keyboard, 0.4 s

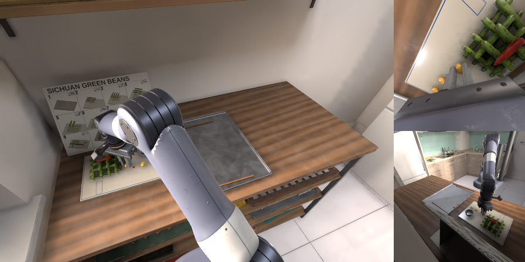R -287 638 465, 1 100 0, -95 1 30, 16. Base. Camera 674, 0 70 72, 100 0 0

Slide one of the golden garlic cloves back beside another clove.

> d22 f4 s3 q6 x5
